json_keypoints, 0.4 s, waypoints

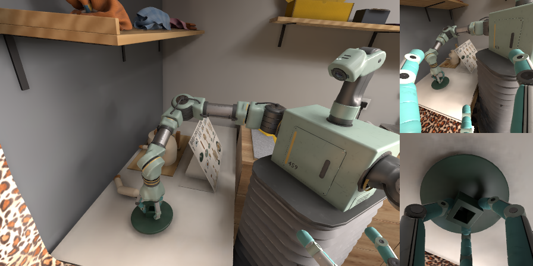R 511 -305 50, 0 0 -100, -90 44 0, 46, tips 0 -31 146, 27 15 146, -27 15 146. L 354 213 405, -28 -96 -7, -90 23 38, 142, tips 0 82 147, 71 -41 147, -71 -41 147. Base. Camera 670 281 731, -45 -76 -47, -88 47 8
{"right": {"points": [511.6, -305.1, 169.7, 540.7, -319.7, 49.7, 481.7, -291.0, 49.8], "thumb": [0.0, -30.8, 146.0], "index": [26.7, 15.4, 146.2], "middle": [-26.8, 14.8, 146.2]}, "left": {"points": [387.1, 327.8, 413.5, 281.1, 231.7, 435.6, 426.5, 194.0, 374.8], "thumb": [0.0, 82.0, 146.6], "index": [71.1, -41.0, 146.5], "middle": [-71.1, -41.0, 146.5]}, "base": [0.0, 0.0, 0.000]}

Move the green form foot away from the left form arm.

{"right": {"points": [461.7, -230.6, 186.5, 484.7, -242.0, 66.6, 439.2, -219.9, 66.4], "thumb": [0.0, -3.3, 133.2], "index": [-6.6, -3.7, 125.9], "middle": [6.3, -3.4, 126.9]}, "left": {"points": [386.4, 328.9, 413.2, 280.4, 232.7, 435.4, 425.9, 195.0, 374.7]}, "base": [0.0, -0.1, 0.000]}
